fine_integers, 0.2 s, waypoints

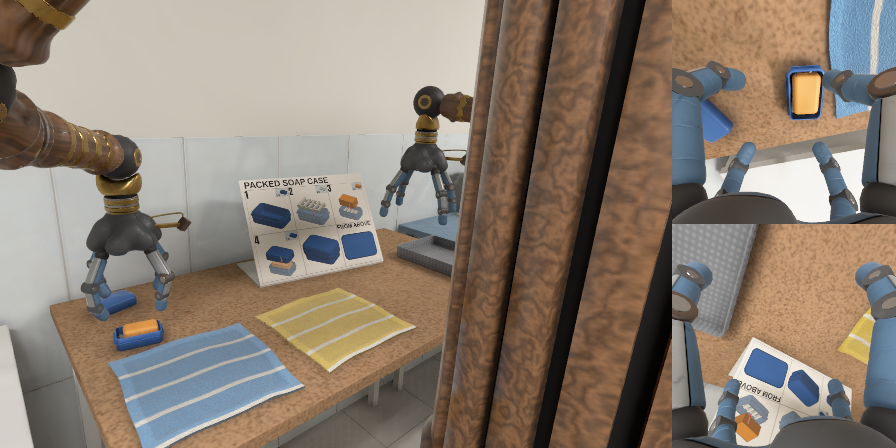R 630 -243 1032, 0 0 -100, 0 100 0, 195, tips 0 -110 179, 109 0 179, 0 109 179, -109 0 179. L 545 478 907, 1 0 -100, -65 -76 0, 121, tips 0 70 179, 70 0 179, 0 -70 178, -70 0 179. Base. Camera -315 385 1292, 89 -36 -27, -36 -93 4
63035,-24330,103188,-6,-31402,11,19540,0,-10958,17893,10937,2,17900,0,10938,17899,-10938,2,17899,54548,47796,90668,29448,-10876,115,12050,0,6999,17876,7016,22,17863,-17,-7012,17843,-7040,43,17860,0,0,0

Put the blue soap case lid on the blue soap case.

63083,-24286,103173,-4,-31405,-2,19540,0,-10955,17894,10935,2,17900,0,10935,17900,-10935,2,17900,59068,49566,90475,29060,-11849,91,12008,0,6967,17875,7061,18,17839,3,-7011,17865,-7029,49,17868,84,-21,-4
